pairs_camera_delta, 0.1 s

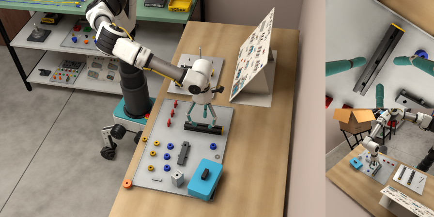R 175 59 1725, 10 68 72, -27 72 -64, 56, tips 0 -34 199, 30 18 199, -30 17 199. Base. Camera 1375, -9 -68 -72

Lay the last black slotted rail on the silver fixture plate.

position x=+1 y=+11 z=+12 grip=-1 thumb thumb_x=+0 thumb_y=+0 thumb_z=+0 index index_x=+0 index_y=+0 index_z=+0 middle middle_x=+0 middle_y=+0 middle_z=+0 | base forward=+0 left=+0 turn_left=+0.0
